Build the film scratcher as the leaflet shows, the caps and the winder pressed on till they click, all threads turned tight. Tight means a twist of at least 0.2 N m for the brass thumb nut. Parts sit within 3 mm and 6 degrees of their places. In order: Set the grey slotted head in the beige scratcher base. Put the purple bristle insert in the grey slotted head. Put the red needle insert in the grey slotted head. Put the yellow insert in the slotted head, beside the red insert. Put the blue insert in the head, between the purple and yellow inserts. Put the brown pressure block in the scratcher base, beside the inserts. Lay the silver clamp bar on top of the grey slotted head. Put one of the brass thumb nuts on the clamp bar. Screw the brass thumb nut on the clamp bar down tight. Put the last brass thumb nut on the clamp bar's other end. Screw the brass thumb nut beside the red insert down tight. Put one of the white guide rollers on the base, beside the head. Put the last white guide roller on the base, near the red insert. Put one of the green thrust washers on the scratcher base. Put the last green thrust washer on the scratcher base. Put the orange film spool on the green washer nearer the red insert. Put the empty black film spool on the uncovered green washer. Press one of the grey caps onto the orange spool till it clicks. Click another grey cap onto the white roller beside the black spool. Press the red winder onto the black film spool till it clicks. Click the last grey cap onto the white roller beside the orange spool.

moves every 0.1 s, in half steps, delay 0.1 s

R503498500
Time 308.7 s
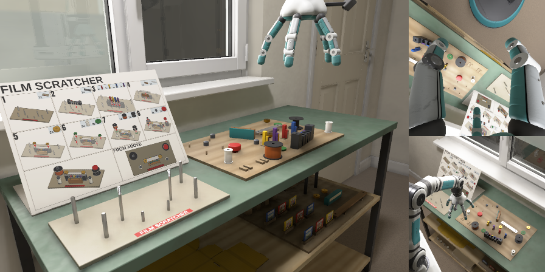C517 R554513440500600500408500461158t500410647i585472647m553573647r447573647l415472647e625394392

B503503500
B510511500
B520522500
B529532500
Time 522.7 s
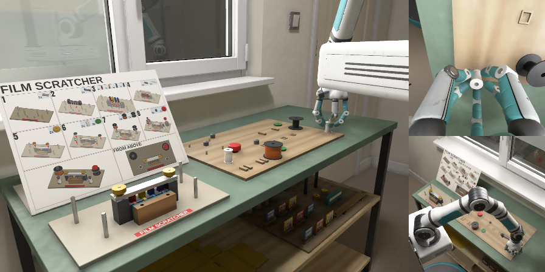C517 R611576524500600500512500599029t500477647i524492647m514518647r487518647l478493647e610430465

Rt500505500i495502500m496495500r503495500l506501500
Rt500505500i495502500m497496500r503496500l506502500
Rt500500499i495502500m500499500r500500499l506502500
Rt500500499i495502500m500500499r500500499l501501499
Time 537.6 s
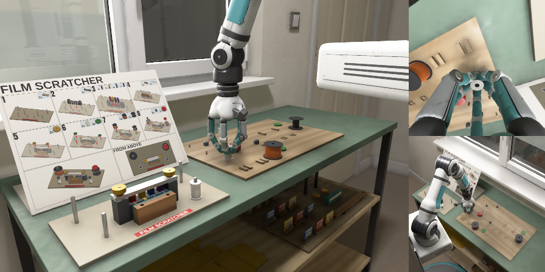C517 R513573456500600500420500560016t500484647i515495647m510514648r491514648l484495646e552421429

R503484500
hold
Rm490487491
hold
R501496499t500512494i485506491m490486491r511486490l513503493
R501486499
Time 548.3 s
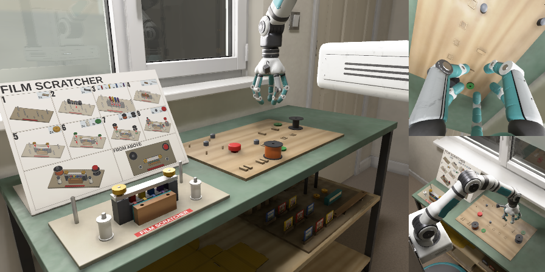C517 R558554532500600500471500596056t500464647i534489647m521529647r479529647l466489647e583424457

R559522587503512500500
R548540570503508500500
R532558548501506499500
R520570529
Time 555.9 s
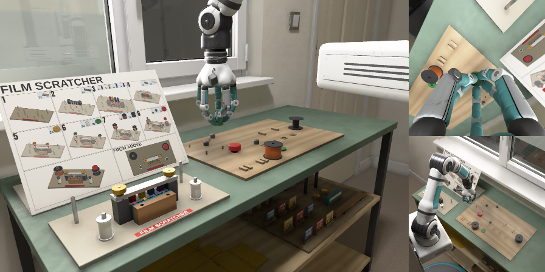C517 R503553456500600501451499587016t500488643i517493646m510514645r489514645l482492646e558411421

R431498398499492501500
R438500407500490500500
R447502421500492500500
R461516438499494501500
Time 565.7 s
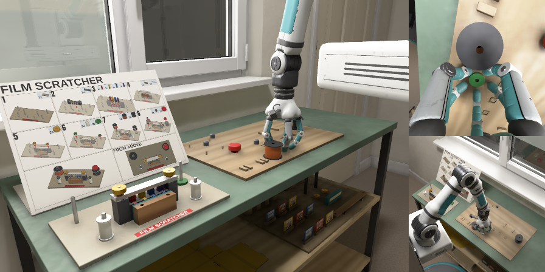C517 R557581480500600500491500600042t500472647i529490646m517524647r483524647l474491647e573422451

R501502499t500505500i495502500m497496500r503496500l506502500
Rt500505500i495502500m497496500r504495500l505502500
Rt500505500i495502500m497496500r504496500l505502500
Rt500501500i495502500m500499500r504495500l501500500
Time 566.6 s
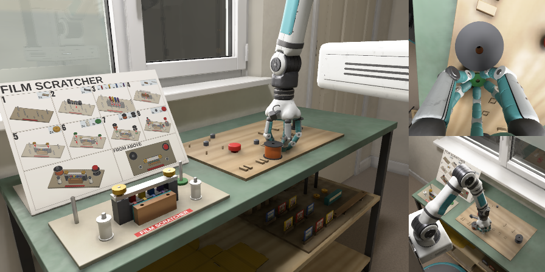C517 R556581480500600500491500600026t500479646i522493646m513518646r488516646l482494647e573422451

Ri493503497
Rm496494497
R503500497
R501496499
R501490499
R503484497r503496498l505502497
R504476498t500502499i494502497m496495497r504495497l507502496
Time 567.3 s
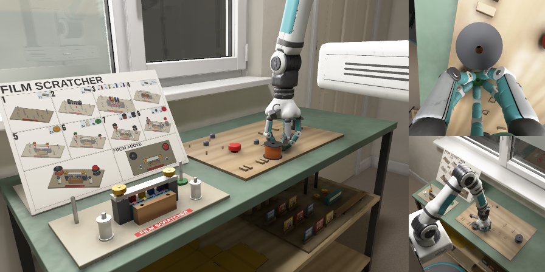C517 R556581480500600500491500600020t500483645i520493646m512516645r489514645l484495646e574422450

R503476500t500503498i492503496m495494496r505494496l508503495
R501484499t500504498m494493496r505493496l509503495
Ri491503495m494492495
hold
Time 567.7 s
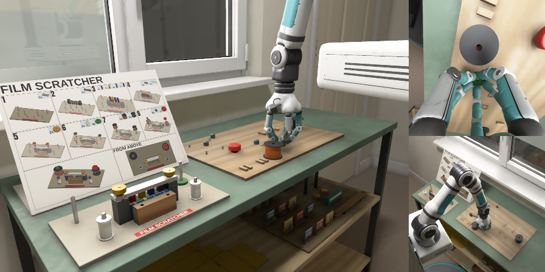C517 R556576480500600500491500600020t500483645i520493646m512516645r490514645l484495646e575419448

hold
R503486500
R503470500
R500444497l509504494
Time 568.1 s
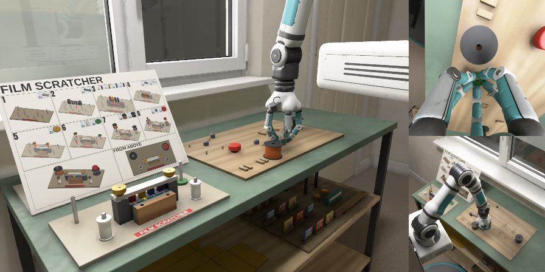C517 R556575480500600500491500600020t500483645i520493646m512516645r490514645l484494646e575418447

R495424493500498500500
R482416484500494500500
R467420471499490499500
R446442455499486499500
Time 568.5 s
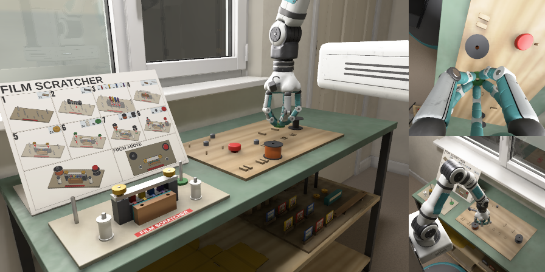C517 R553559477500600500488499599020t500483645i520493646m512516645r490514645l484494645e579408437

R429468442500480500500
R414486431500476500500
R407494425499474501500
R404498422499474501500
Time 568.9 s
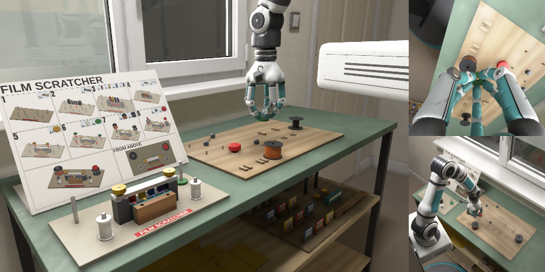C517 R537552464501600501472500596020t500483645i520493646m512516645r490514645l484494645e575403426

R405500420499474501500
R403500419499474501500
R402498421499472501500
R401498422499472501500
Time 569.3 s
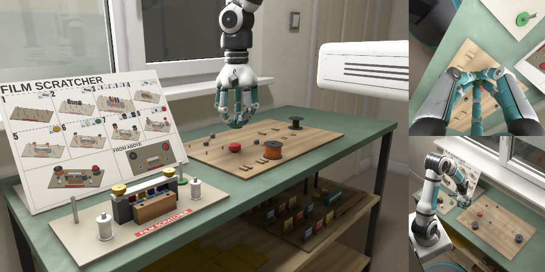C517 R515553447501600501454500589020t500483645i520493646m512516645r490514645l484494645e565405418

R404500422499474501500
R404500422499474501500
R404498422499474501500
R402498421499472501500
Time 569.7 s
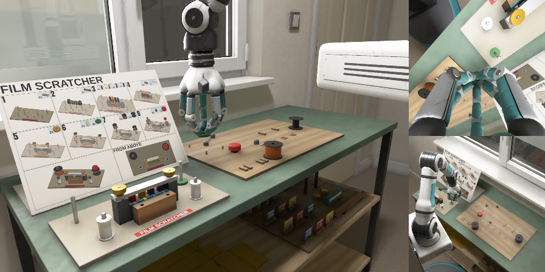C517 R493553430501600501437500578020t500483645i520493646m512516645r490514645l484494645e555409410

R402498421499472501500
R405498420499474501500
R405498420499474501500
R404498422499474501500
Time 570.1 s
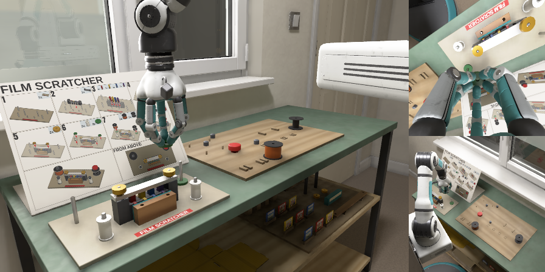C517 R472553413501600500423500563020t500483645i520493646m512516645r490514645l484494645e544417402

R404498422499474501500
R404498422499474501500
R405498423500474503500
R415500430500476503500
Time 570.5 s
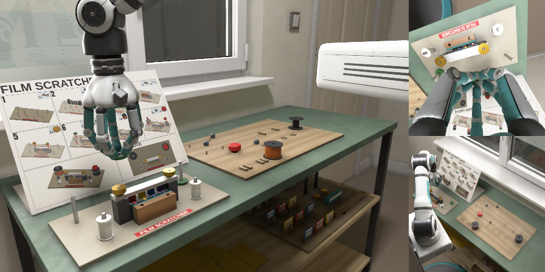C517 R450553395501600500412501547020t500483645i520493646m512516645r490514645l484494645e534428394

R429504439499480501500
R446516455499484501500
R461530468499488501500
R479542484
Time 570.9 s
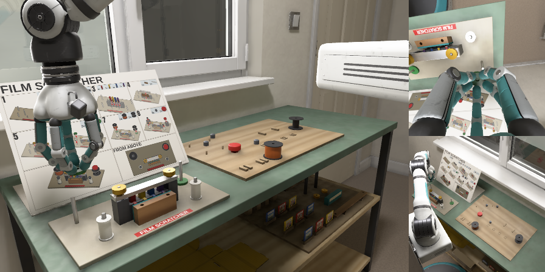C517 R435555383501600500406501534020t500483645i520493646m512516645r490514645l484494645e526443387

R494546495
R501536499
R503522500
R503508500
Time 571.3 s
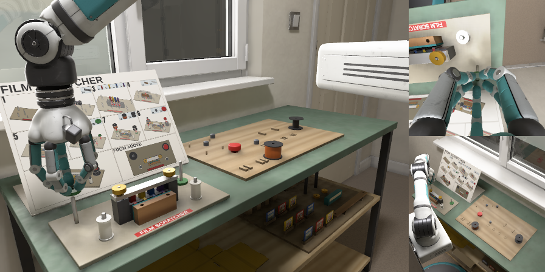C517 R433564382501600500405501532020t500483645i520493646m512516645r490514645l484494645e523452386

hold
hold
hold
R503500500
R503502500
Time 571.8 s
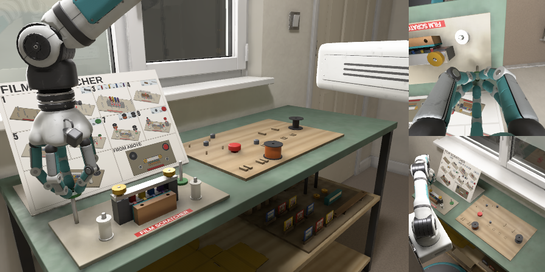C517 R433565382500600500405500532020t500483645i520493646m512516645r490514645l484494645e523452386

R503506500
R503506500
R503506500
R501504499
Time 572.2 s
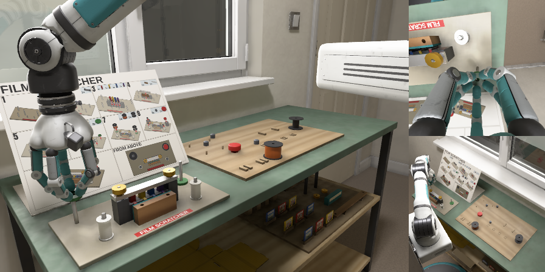C517 R433567382500600500405500532020t500483645i520493646m512516645r490514645l484494645e523453386

R503502500
R503500500
R503498500
hold
R503498500
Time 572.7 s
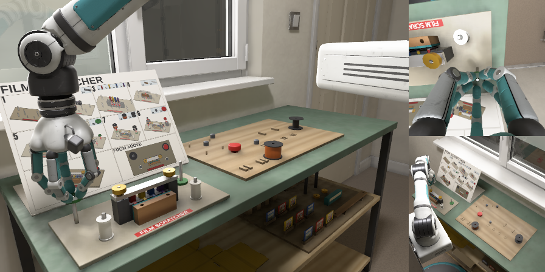C517 R433568382500600500405500532020t500483645i520493646m512516645r490514645l484494645e522454386

R503508500
R503520500
R503538500
R503550500
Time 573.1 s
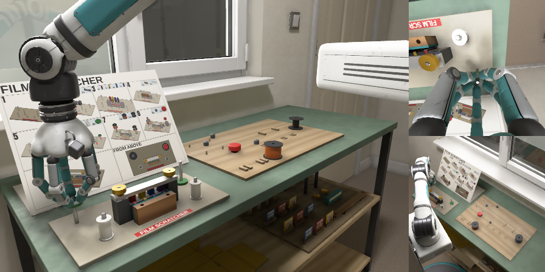C517 R433571382500600500405500532020t500483645i520493646m512516645r490514645l484495645e522456386

R503542500
R503528500
R503516500
R503510500
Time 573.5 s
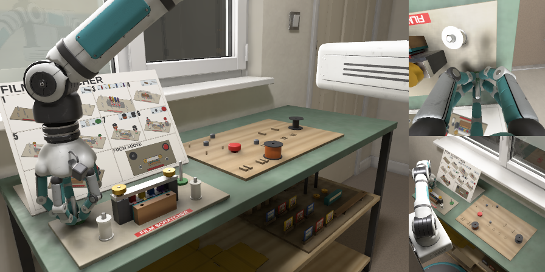C517 R433580382501600500405501532020t500483645i520493646m512516645r490514645l484495645e521463386

hold
R503500500
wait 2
R503498500t500503498i492503496m495494496r504495496l508503496
R501496499t500497500i499501499m499499499r500501499l500500499
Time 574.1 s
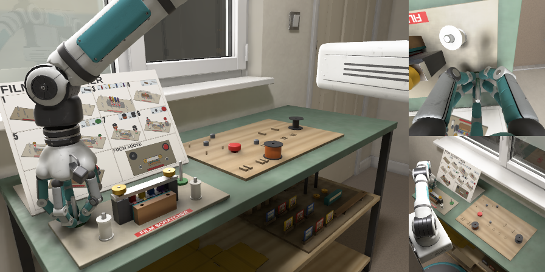C517 R433581382500600500405500532020t500483645i520493645m512516645r489514645l484495645e520464386

Rt500490502i506499501m504506501r495508501l491497501
R503496500t500488502i508498501m506508501r493510502l488496501
Ri508497501
Ri505498501
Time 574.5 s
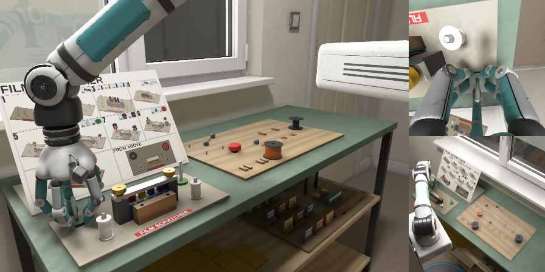C517 R433580382500600500405500532036t500473647i525492646m515521646r485521646l476492646e520464386

hold
Rt500499500i501500500
R503496500t500498500i502500500m501502500r499501500l498500500
R503484500t500495500i505499500m503504500r497504500l495499500
R503466500t500492500i508498500m505507500r495507500l492498500
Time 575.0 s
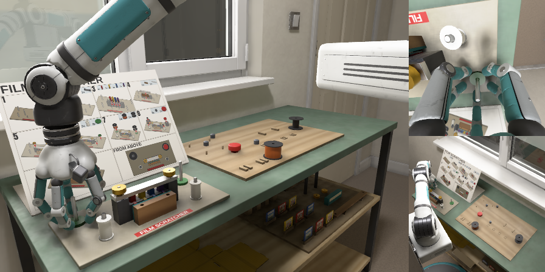C517 R433580382500600500405500532044t500470647i529491647m518524646r482524647l471491646e520464386

R503440500t500490500i510497500m506508500r494509500l490497500
R503416500t500489500i511496500m506509500r493509500l489496500
R507406501t500490500i510496500m506509500r494508500l490497500
R515410508
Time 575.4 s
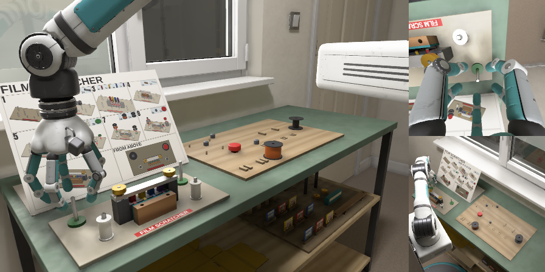C517 R433566382500600500405500532068t500458647i540487647m524533646r475534647l460487646e522455386

R530434521500504500500
R549460536500508500500i501500500m501501500l499499500
R572482551501510499500
R589492563501510499500
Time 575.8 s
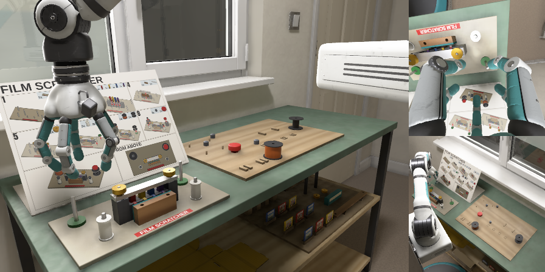C517 R441554388500600500407500536078t500453647i545485647m528538646r473538647l455486646e528439389

R600496571499512499500
R606498576499514499500
R611498577501514499500
R609498576501514499500
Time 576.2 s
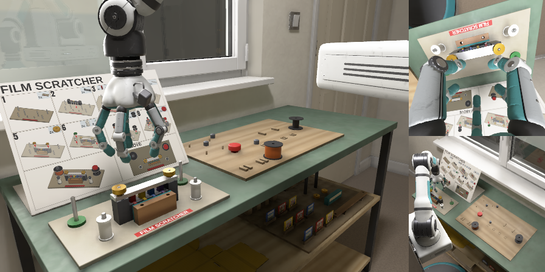C517 R463554404500600499411500545078t500453647i545486647m528538646r472538647l456485646e537424396

R608498575500514500500
R608498578500514500500
R608498578501514499500
R608498578501514499500
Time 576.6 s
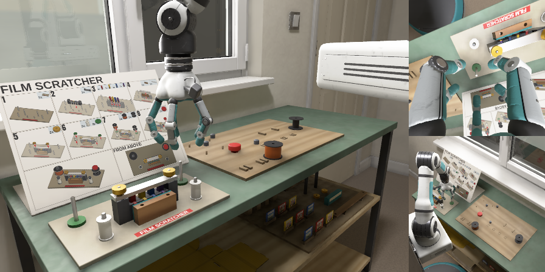C517 R486554421499600499416500554078t500453647i545486647m528538646r472538647l456485646e548413404

R608498578501514499500
R609498576501514499500
R609498576501514499500
R608498578501514499500
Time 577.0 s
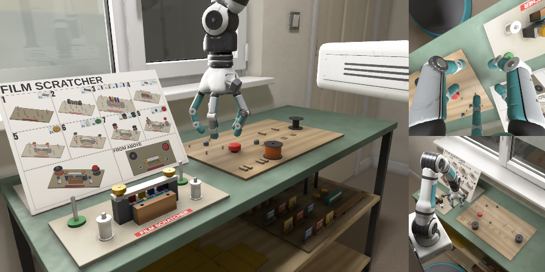C517 R510554438500600499422500563078t500453647i545486647m528538646r472538647l456485646e559406412

R608504578501514499500
R606510576501514499500
R600526571501512499500
R590542564501512499500
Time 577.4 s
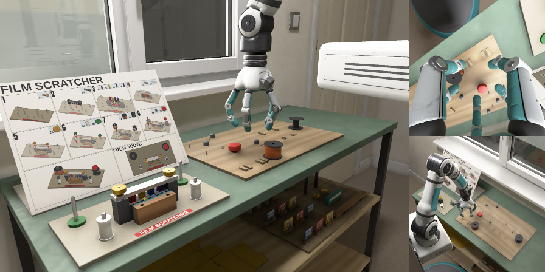C517 R532556454499600500429500571078t500453647i545486647m528538646r472538647l456485646e570404421

R571554550501510499500
R552556535501506499500
R530542521
R513526509
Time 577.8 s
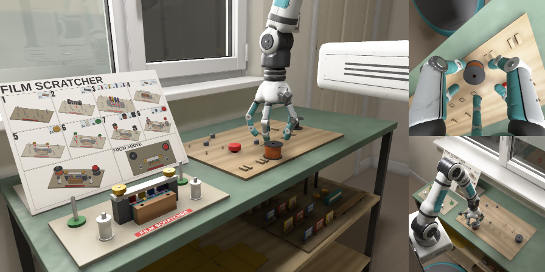C517 R546567464500600499433501575078t500453647i545486647m528538646r472538647l456485646e571409434

R506510503
R503502500
R501498499500502500500
hold
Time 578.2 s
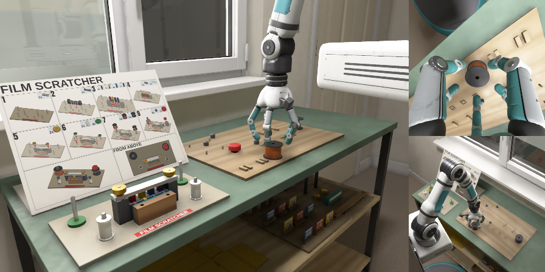C517 R547569465500600500433500575078t500453647i545486647m528538646r472538647l456485646e570412437

hold
R501506501t500502500i498501500m499499500r501498500l501501500
R501514501t500505500i495502500m497496500r503496500l504502500
R503524500t500505500
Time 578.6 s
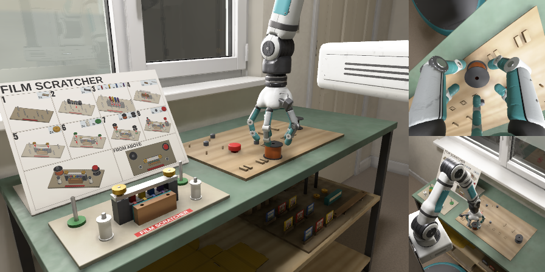C517 R547570465500600500434500575076t500454647i544486647m527538646r473537647l456486646e570412437

R503528497501500501500t500505500i495501500m497496500r503496500l504501500
R501522499t500505500i495501500m497496500r503496500l505501500
R503514500t500505500i495501500r503496500
R503506500t500505500i495502500m497497500r503496500l504501500
